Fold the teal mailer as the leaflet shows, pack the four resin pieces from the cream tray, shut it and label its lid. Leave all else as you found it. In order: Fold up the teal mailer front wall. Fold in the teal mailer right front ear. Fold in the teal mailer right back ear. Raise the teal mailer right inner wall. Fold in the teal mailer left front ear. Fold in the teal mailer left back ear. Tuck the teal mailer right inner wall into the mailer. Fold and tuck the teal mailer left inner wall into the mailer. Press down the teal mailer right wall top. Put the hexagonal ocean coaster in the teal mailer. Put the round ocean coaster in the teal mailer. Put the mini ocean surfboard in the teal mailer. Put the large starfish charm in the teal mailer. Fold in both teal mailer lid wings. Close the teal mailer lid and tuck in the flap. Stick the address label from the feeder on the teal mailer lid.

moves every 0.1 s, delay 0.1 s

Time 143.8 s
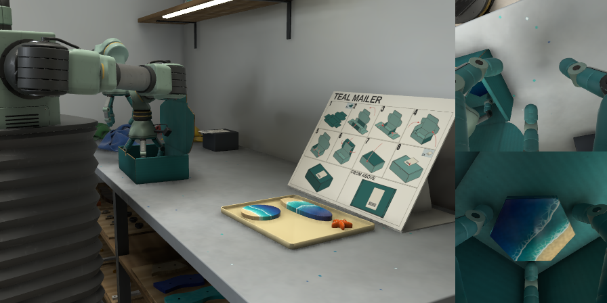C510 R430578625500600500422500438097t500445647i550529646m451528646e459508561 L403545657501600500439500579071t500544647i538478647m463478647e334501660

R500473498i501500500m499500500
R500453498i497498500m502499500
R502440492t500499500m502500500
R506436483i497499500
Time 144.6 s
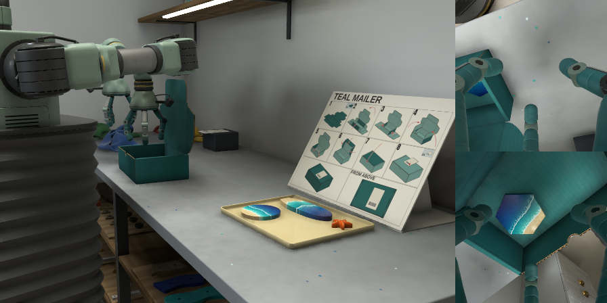C510 R435553615500600501422501438096t500444647i549528647m451528646e467492555 L403545657501600500439500579071t500544647i538478647m463478647e334501660

R528494433499502500500
R528496432
R528497432
R528497432
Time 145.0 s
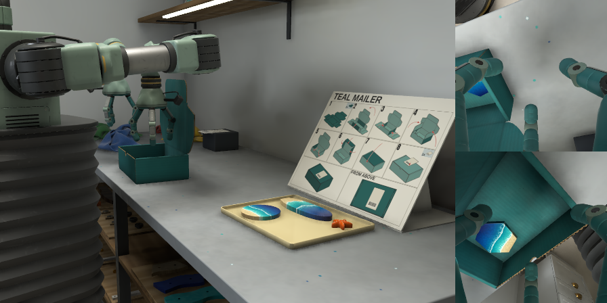C510 R445551592500600500421501439096t500444647i549528647m451528646e484491533 L403545657501600500439500579071t500544647i538478647m463478647e334501660

R528497433499501500500
R530497434
R533497436500502500500
R536498438
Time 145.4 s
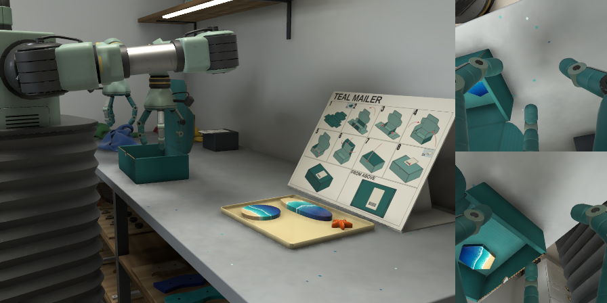C510 R455550571501600500420501440096t500444647i549528647m451528646e493490512 L403545657501600500439500579071t500544647i538478647m463478647e334501660

R541499440500502501500
R544499443
R548500446499501500500
R550500448499501500500
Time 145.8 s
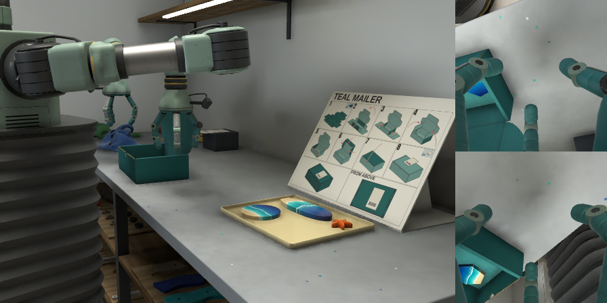C510 R469550553500600501419500441096t500444647i549528647m451528646e497490488 L403545657501600500439500579071t500544647i538478647m463478647e334501660

R551500449
R551500449499502500500
R550500449
R551500449500502499500
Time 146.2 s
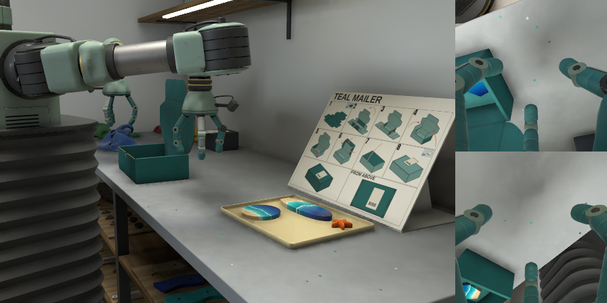C510 R483551539499600500418499442096t500444647i549528647m451528646e495491471 L403545657501600500439500579071t500544647i538478647m463478647e334501660

R550500449
R551500449500501499500
R550503450
R549509450499501499500
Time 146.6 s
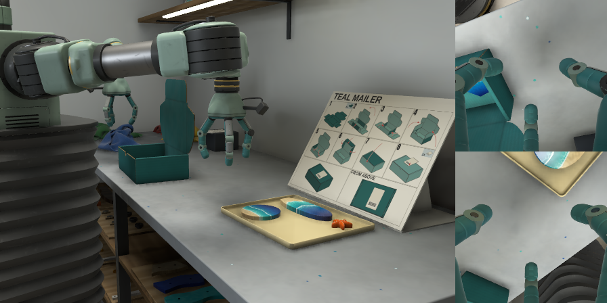C510 R502551520500600501417500444096t500444647i549528647m451528646e489492451 L403545657501600500439500579071t500544647i538478647m463478647e334501660

R543520453
R536535457
R525537467500501500500
R514527480
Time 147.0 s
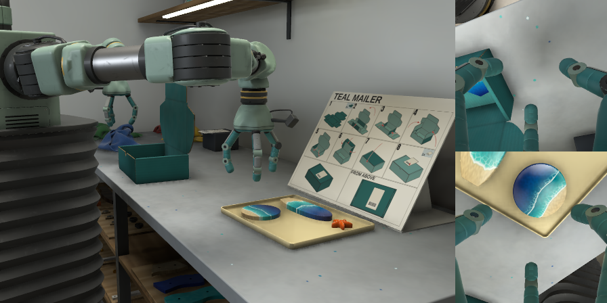C510 R515560506500600500417500444096t500444647i549528647m451528646e485497442 L404545657500600500439500579071t500544647i538478647m463478647e334501660

hold
hold
hold
hold
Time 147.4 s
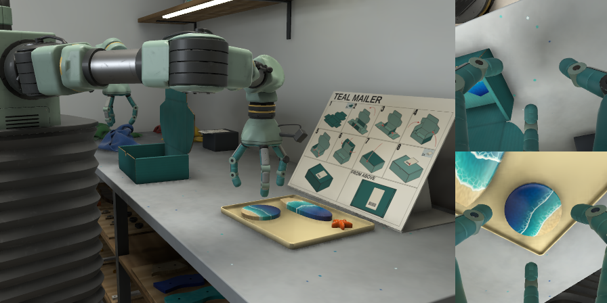C510 R516564504500600500417500445096t500444647i549528647m451528646e485498441 L404545657500600500439500579071t500544647i538478647m463478647e334501660

R499519499500505499500t500499500
R499539498500509500500
R499546497500509500500
R499536498e505507507
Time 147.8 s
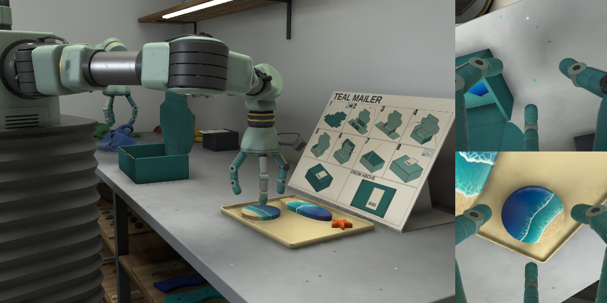C510 R516573504500600500413500451097t500444647i549528647m451528646e485501442 L403545657501600500439500579071t500544647i538478647m463478647e334501660

R499519499e503503506
R498508500
R498501500
Rt500504500i496498500m504497500
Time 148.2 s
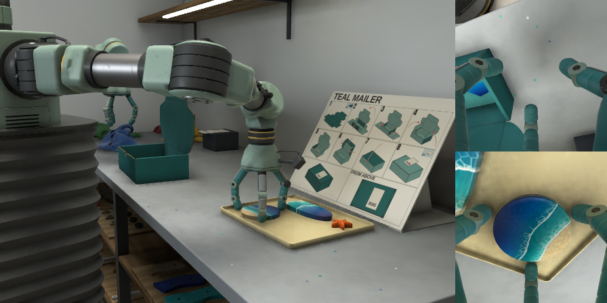C510 R516578504500600500412500452097t500444647i549528646m452528646e486501442 L403545657500600500439500579071t500544647i538478647m463478647e334501660

Rt500505500i495498500m505497500
hold
Ri495497500m505497500
Rt500503500m505497501
Rt500498500i499500501
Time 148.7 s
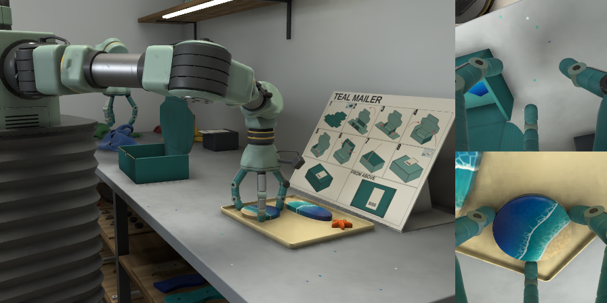C510 R516578504500600500412500452088t500448647i546527646m456525646e486501442 L403545657500600500439500579071t500544647i538478647m463478647e334501660

Rm505497500
Rt500504500i495497500
Rt500509499i489494499m509495498
Rt500513499i485491498m513493498
R499499499t500511499
R499493500
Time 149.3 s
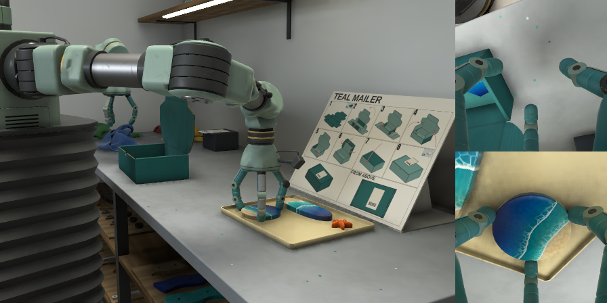C510 R516578504500600500412500452085t500449647i545527646m459524646e486501442 L403545657500600500439500579071t500544647i538478647m463478647e334501660

R499484500m513493498
R499467500
R499455499
R499460500
